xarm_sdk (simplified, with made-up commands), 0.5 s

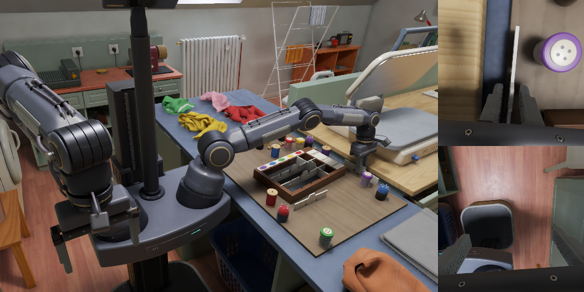R 371 -246 1136, 0 0 -100, 0 -100 0, 110. L 251 813 892, 18 0 -98, -3 -100 -1, 22. Base. Camera 813 -304 1598, -71 49 -50, 55 84 4
right.set_servo_cartesian([370.7, -246.3, 1136.3, 180.0, 0.0, -0.1])
right.set_gripper_position(850)
left.set_servo_cartesian([250.7, 813.1, 891.6, -179.7, -10.1, -1.8])
left.set_gripper_position(167)
base.move(0.0, 0.0, 0.0)

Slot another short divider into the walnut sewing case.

right.set_servo_cartesian([370.6, -246.5, 1136.2, 180.0, 0.0, -0.1])
left.set_servo_cartesian([250.5, 813.3, 891.1, -179.7, -10.1, -1.8])
left.set_gripper_position(18)
base.move(0.1, -0.1, 0.0)
